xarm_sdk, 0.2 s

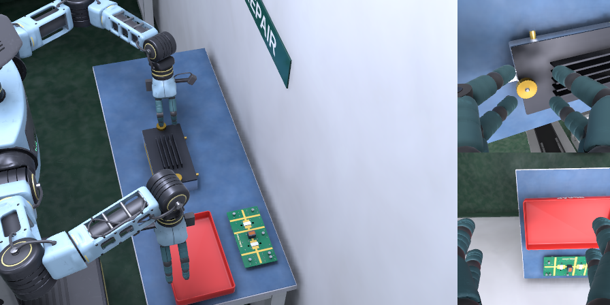R 388 -426 1021, 0 0 -100, 0 100 0, 112, tips 19 -66 131, 19 66 131, -19 66 131, -19 -66 131. L 483 87 898, 0 -25 -97, -14 -96 25, 35, tips 19 26 131, 19 -26 131, -19 -26 131, -19 25 131. Base. Camera 254 -1244 2349, 19 61 -77, 96 -26 3
right.set_servo_cartesian([388.0, -426.1, 1021.2, 179.9, -0.1, -179.9])
right.set_gripper_position(850)
right.move_thumb(18.6, -65.9, 131.2)
right.move_index(18.6, 65.7, 131.2)
right.move_middle(-18.6, 65.7, 131.2)
right.move_ring(-18.6, -65.7, 131.2)
left.set_servo_cartesian([483.3, 87.3, 897.6, 165.5, -2.2, -8.0])
left.set_gripper_position(268)
left.move_thumb(18.6, 25.8, 131.2)
left.move_index(18.6, -25.6, 131.2)
left.move_middle(-18.6, -25.6, 131.2)
left.move_ring(-18.6, 25.2, 131.2)
base.move(0.0, 0.0, 0.0)

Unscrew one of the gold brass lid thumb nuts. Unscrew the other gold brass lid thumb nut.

right.set_servo_cartesian([387.6, -426.0, 1020.9, 179.9, -0.1, -180.4])
left.set_servo_cartesian([482.9, 87.7, 898.4, 165.5, -2.2, -8.0])
left.set_gripper_position(267)
left.move_thumb(18.6, 26.0, 131.0)
left.move_index(18.6, -25.5, 131.3)
left.move_middle(-18.6, -25.5, 131.3)
left.move_ring(-18.6, 25.1, 131.3)
